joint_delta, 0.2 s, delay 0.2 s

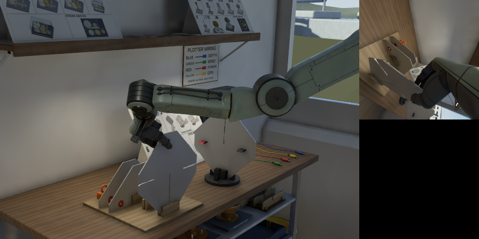R joints 7 53 41 -53 -96 21, 702 -262 246, -64 -39 -66, 60 -79 -12, 22, tips 19 27 149, 27 67 150, 5 67 150, -13 45 71. Torso joints 787. Base. Camera 793 1104 651, -10 -97 -23, -99 10 2

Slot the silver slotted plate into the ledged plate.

R500498504500500499478t500516501i500488495m501486492r500500501
